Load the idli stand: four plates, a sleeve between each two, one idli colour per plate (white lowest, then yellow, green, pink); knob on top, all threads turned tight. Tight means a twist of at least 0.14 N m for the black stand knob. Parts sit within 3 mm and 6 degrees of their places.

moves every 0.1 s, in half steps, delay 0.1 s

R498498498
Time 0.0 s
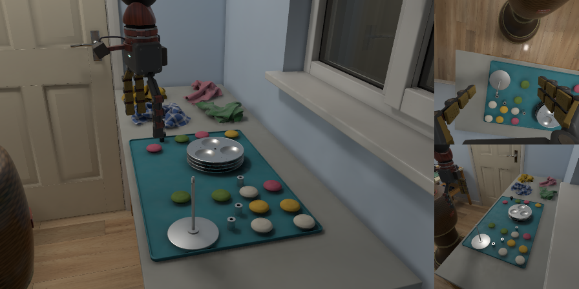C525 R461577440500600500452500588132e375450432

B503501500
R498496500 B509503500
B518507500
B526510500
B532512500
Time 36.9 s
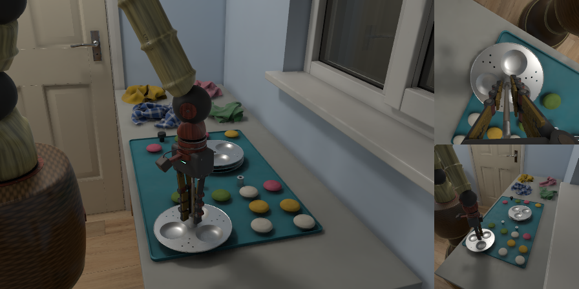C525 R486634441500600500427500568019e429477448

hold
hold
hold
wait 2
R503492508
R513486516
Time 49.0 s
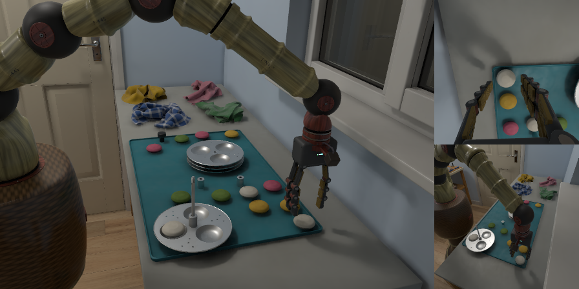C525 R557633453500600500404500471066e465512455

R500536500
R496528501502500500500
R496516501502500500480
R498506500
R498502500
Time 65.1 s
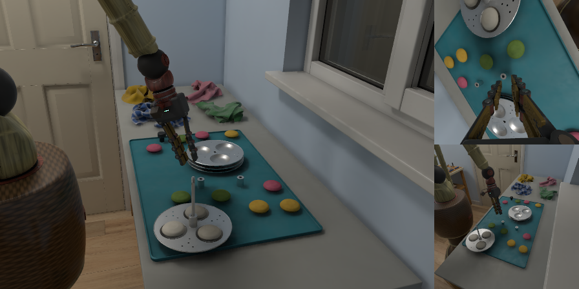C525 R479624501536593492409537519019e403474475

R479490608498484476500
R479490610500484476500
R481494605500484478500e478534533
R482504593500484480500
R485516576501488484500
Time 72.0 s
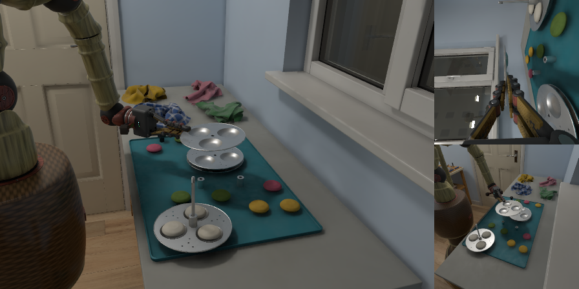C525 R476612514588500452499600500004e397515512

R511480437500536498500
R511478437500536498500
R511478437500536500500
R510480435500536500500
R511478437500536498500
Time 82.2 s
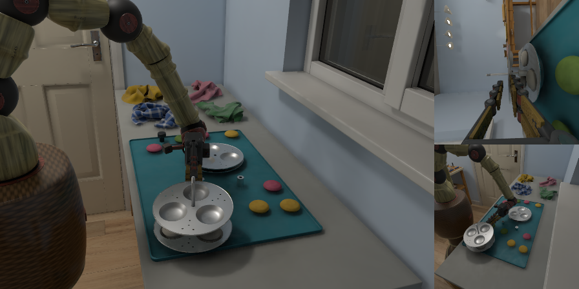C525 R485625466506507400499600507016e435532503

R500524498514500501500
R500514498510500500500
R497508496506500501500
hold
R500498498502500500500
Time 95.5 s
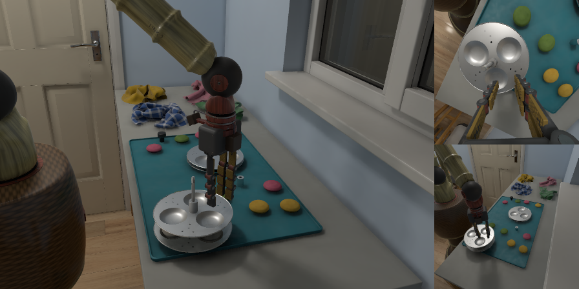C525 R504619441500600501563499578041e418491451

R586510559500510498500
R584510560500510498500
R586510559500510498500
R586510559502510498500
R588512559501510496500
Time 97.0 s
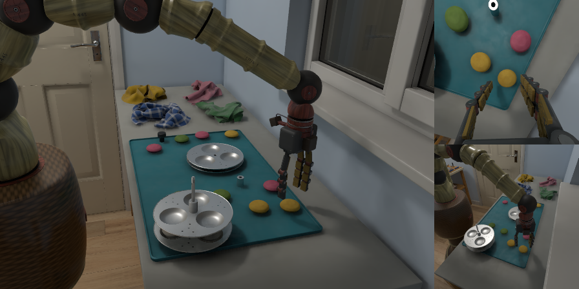C525 R550632471500600501575499566066e455519463

R500530502498502500500
R498540502
R498536502
R496528501
R496516501500500498480
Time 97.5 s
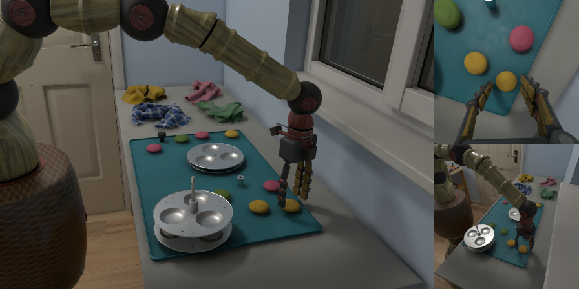C525 R551640471500600500576500565066e458523464

R498506500
R496502501
Re504526501
hold
hold
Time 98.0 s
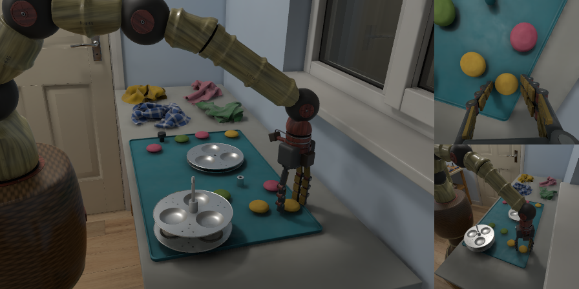C525 R551643471500600500576500565064e458525464

hold
hold
hold
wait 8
R498486500
R496472499
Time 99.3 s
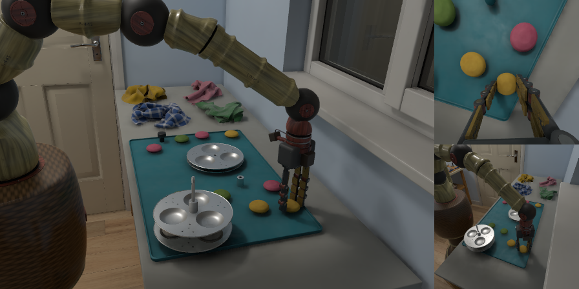C525 R551643471500600500576500565046e458525464

R489448494
R477434488
R454432472500502500500
R431446456500504502500
R419460446500504502500
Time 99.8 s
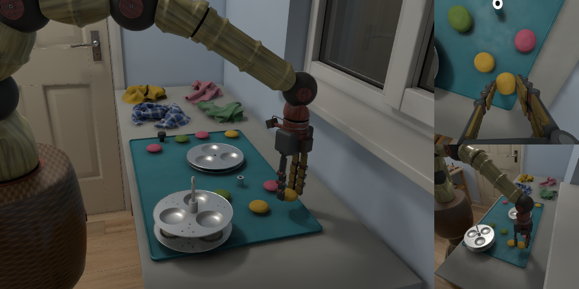C525 R546631468501600500576499565046e451515462

R415470444500504502500
R412476443500506502500
R415474444
R412474443498504502500
R412474443498506502500
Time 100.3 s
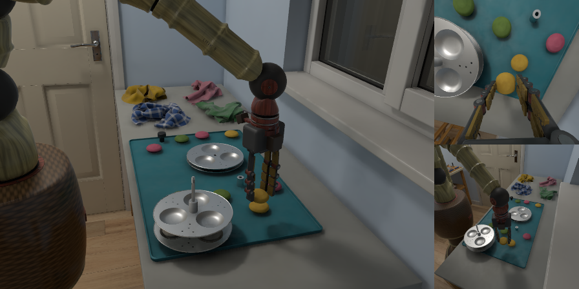C525 R524624453501600501579499562046e434500455

R412474443
R415474444500504500500
R422480449498504500500
R433488455498504502500
R456498471
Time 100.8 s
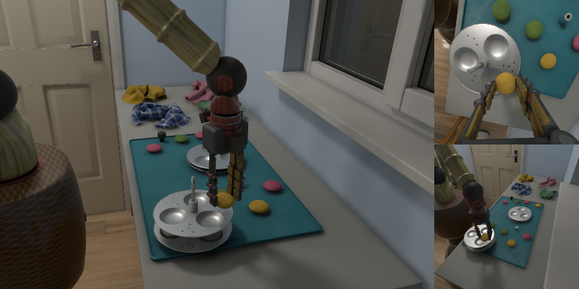C525 R502618439502600501581498558046e416489450

R477506486
R491508496
hold
hold
hold
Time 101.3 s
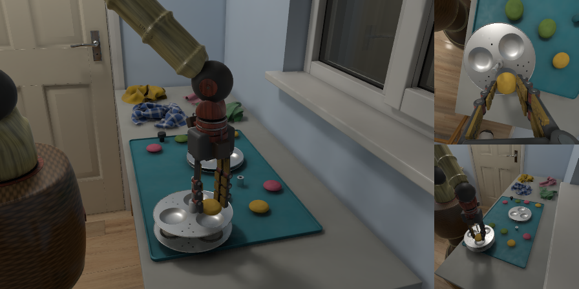C525 R496620434500600500582500557046e413488448

hold
hold
hold
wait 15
R498510500500502500500
R498524498
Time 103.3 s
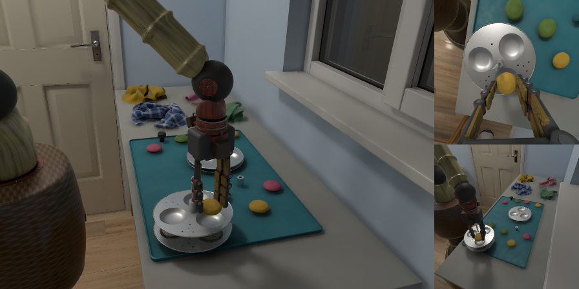C525 R496619434500600500582500557046e413488448

R498530498
R498524500
R496516501
R496510501500500498516
hold
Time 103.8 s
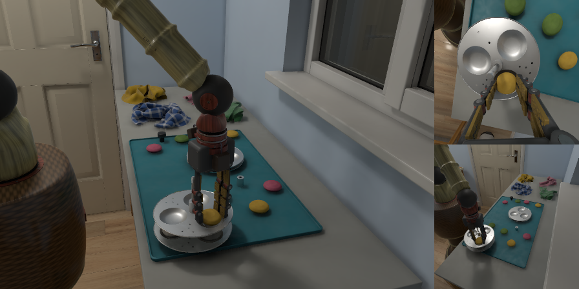C525 R496627434500600500582500557046e417491448

hold
R498496500
hold
hold
hold
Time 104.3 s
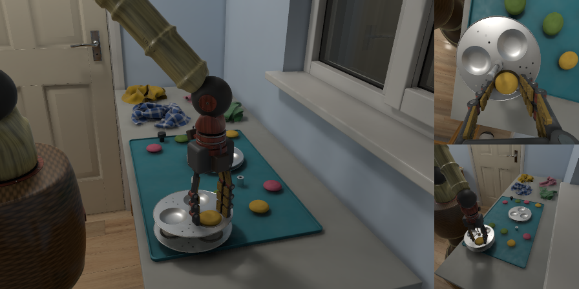C525 R496627434500600500582500557062e417491448

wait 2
R498486500
R501472504500498500500
R511458516500490500500
R524454530500482500504
R541470545500474500500
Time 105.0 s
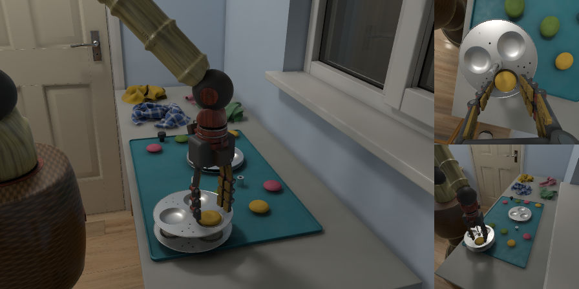C525 R497623435500600500581500559062e415490449

R551494556500466502500
R556510563500462502500
R558512563500462500500
R556512561502464498500
R554512561502464498500
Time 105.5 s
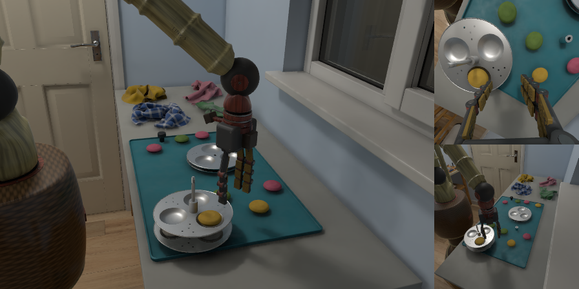C525 R511621450499600500559501580066e425493454

R554512563502462498500
R554514561500462498500
R549522554500468498500
R539532544502474498500
R523532526502484498500
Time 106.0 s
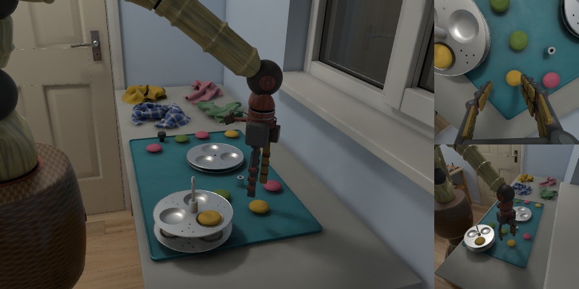C525 R526626465499600499530501595066e438501460

R506524509
R496512501
hold
hold
hold
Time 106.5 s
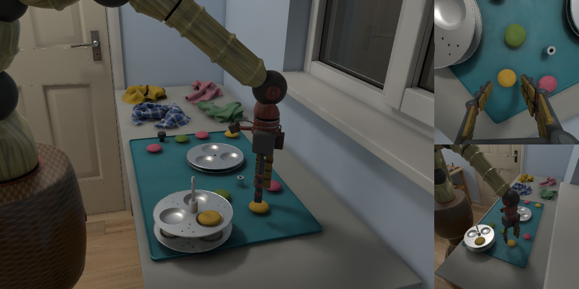C525 R529632469500600500523500597066e442506462

R498514500
R498530500
R496540501
R498536500
R498526500
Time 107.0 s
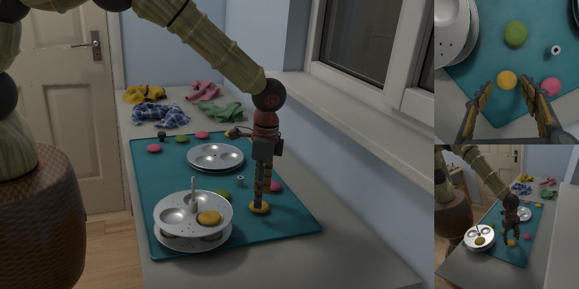C525 R529638469500600500523500597066e444509462

R496516501500498500480
R496508501
hold
R498498500
hold
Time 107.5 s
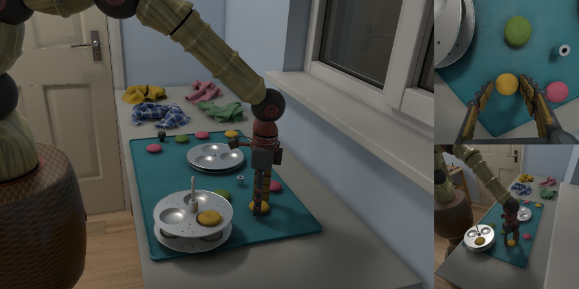C525 R529643469499600500522500597060e446511462

hold
hold
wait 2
R498484500
R496470501
R488446500500498498500
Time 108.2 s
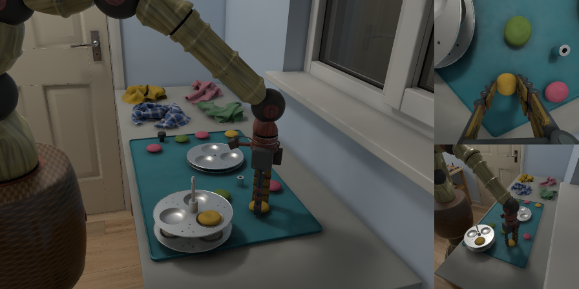C525 R529643469499600500522500597046e445511462

R472432501500494500500
R443430500500484500500
R417440501500476500500
R400452500500472500500
R396460499500472502500
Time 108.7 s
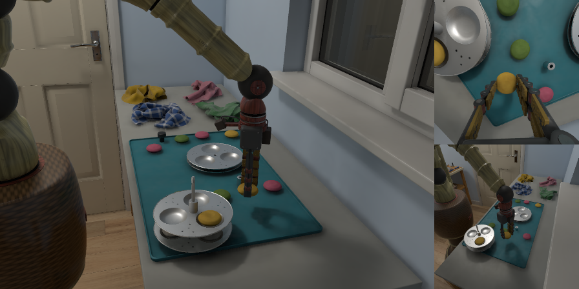C525 R519628469501600500512500599046e433498462

R394466497500470502500
R396466497498468502500
R394466489498468502500
R396468478500468502500
R405474456501466504500
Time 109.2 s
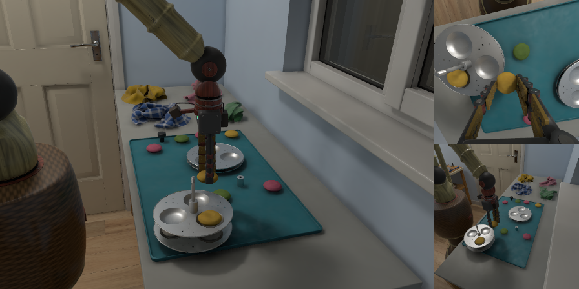C525 R492619467501600500484500599046e409485460

R421480435499466504500
R451490411498470502500
R477500398498476502500
R494508401498482502500
R499512415498486502500
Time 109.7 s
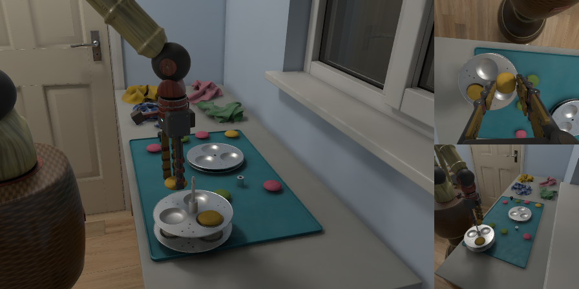C525 R475615449501600500458500591046e395479454

R498516443
R499516470498496500500
R498510490
hold
hold
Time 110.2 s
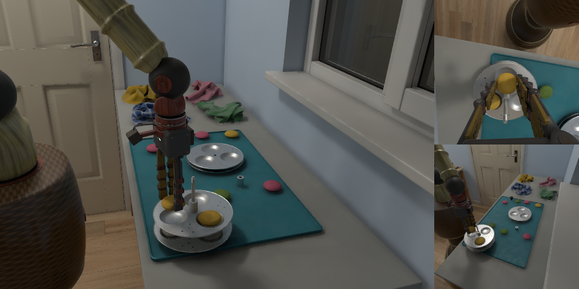C525 R475619437500600501452499588046e398481451

hold
R498510498
R497526496
R498532498
R500526500
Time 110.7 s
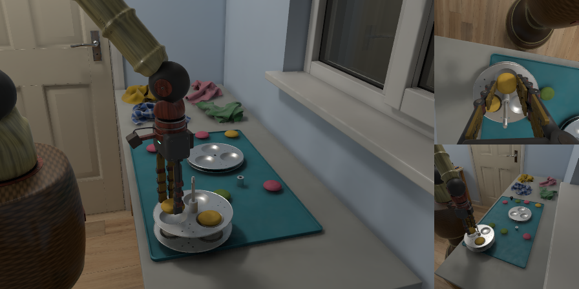C525 R475622436500600500452500588046e400482450

R498516500
R496510501500500498516
hold
hold
R500496500
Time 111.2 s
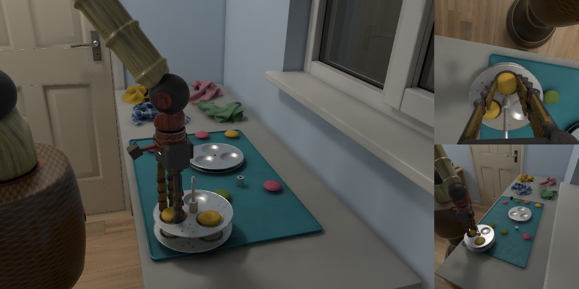C525 R474627436500600500452500588046e402484450

hold
hold
hold
hold
hold
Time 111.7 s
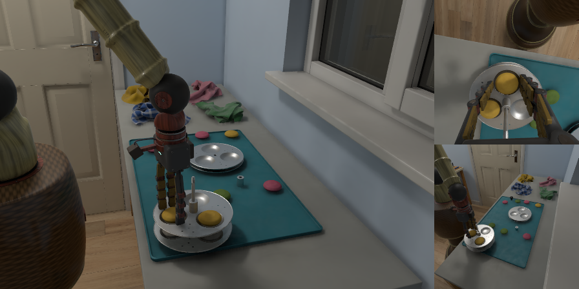C525 R475627436500600500452500588062e403484450

hold
R498486500
R494472503
R489456520500498500500
R480450544500496500504
R471464572500492500500
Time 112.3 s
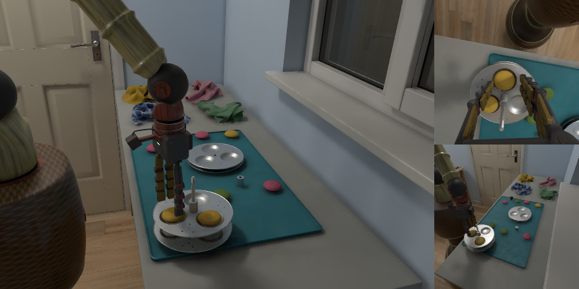C525 R474621439500600500451500587062e399482451

R464484594500490502500
R470498605500490502500
R481502609502488502500
R494504609502488500500
R502504609502488500500
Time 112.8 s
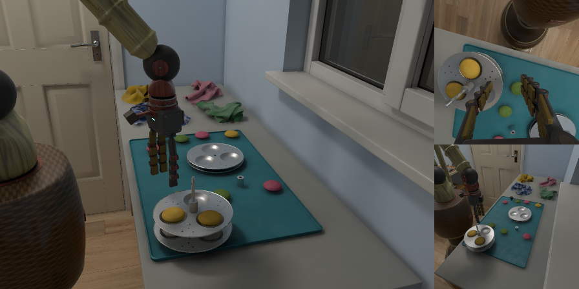C525 R467618465500600499443501582066e391478458

R510504610502486502500
R516504611502486502500
R522506610504488499500e537520538
R526506607504488499500
R527504605504488499500
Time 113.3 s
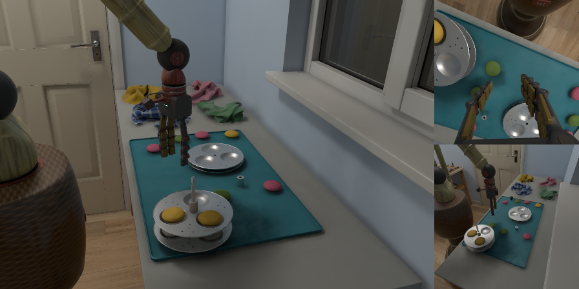C525 R471620494500600499434501575066e398481466

R530502606502486500500
R528504607502486502500
R528506607502486500500
R528504607504488499500
R525506605504488499500
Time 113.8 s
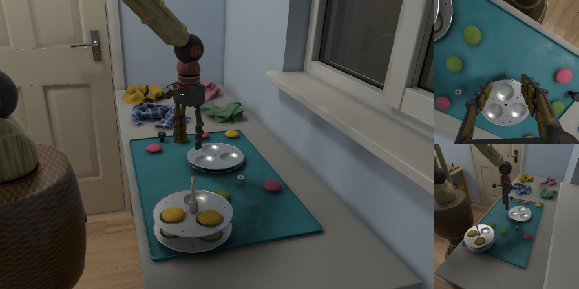C525 R479622522500600498425501567066e408486480

R527504605504488499500
R529504604502486500500
R532504606502486500500
R533506604502488500500
R537506603502488500500
